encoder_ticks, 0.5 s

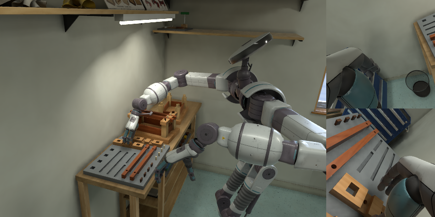R joints 97 49 -99 95 92 -37 -34, 748 -164 85, 20 -6 -98, 33 95 1, 58, tips 21 19 153, 30 97 155, 5 97 154. L joints 105 104 -89 131 72 -58 32, 478 496 266, 0 0 -100, -100 0 0, 119, tips 22 14 152, 30 -130 154, 6 -130 154. Torso joints 529. Base. Camera 563 1358 920, -2 -93 -37, -100 2 2
3150,2611,920,3127,3097,1633,1664,58,21,19,153,30,97,155,5,97,154,3242,3234,1041,3538,2869,1387,2412,119,22,14,152,30,-130,154,6,-130,154,529,0,0,2048

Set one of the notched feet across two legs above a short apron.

3145,2600,906,3108,3094,1647,1655,52,21,24,153,30,93,155,5,94,154,3243,3234,1043,3538,2870,1386,2411,119,22,14,152,30,-130,154,6,-130,154,528,0,0,2048
